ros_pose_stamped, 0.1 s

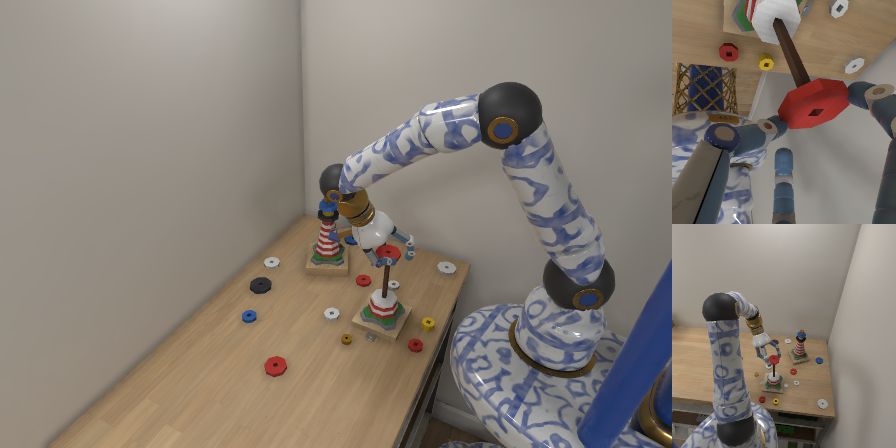R 410 46 223, -29 -45 -84, 7 -89 45, 53, tips 0 -5 145, 56 32 146, -29 17 147. Base. Camera 2 738 843, 53 -64 -56, -76 -65 2
pose: {position: {x: 0.4101, y: 0.0458, z: 0.2226}, orientation: {x: 0.960, y: -0.002, z: -0.149, w: 0.236}}
gripper: {position: 0.0527}
thumb: {thumb_x: 0.0000, thumb_y: -0.0053, thumb_z: 0.1447}
index: {index_x: 0.0558, index_y: 0.0319, index_z: 0.1457}
middle: {middle_x: -0.0291, middle_y: 0.0166, middle_z: 0.1466}
base: {forward: 0.0000, left: 0.0000, turn_left: 0.000}

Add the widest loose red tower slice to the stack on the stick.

pose: {position: {x: 0.4101, y: 0.0460, z: 0.2114}, orientation: {x: 0.961, y: -0.001, z: -0.148, w: 0.235}}
gripper: {position: 0.0375}
thumb: {thumb_x: 0.0000, thumb_y: -0.0020, thumb_z: 0.1431}
index: {index_x: 0.0466, index_y: 0.0258, index_z: 0.1463}
